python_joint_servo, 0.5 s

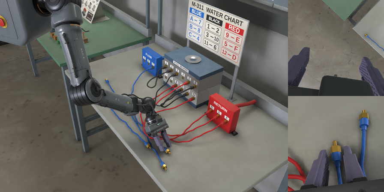R joints -31 26 8 80 37 -70 -93, 97 -649 804, -33 -62 -71, -88 47 0, 29. L joints 143 -3 132 72 78 61 -144, 535 396 1439, 0 0 -100, 0 -100 0, 94. Torso joints 588. Base. Camera -764 -975 1771, 72 36 -59, 44 -90 -1
right.servo_j([-0.545, 0.451, 0.136, 1.397, 0.642, -1.219, -1.630])
right.gripper.move(0.029)
left.servo_j([2.491, -0.054, 2.308, 1.248, 1.355, 1.060, -2.519])
left.gripper.move(0.094)
torso.move(0.588)
base.move(0.000, 0.000, 0.000)

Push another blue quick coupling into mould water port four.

right.servo_j([-0.536, 0.447, 0.134, 1.381, 0.636, -1.206, -1.624])
right.gripper.move(0.000)
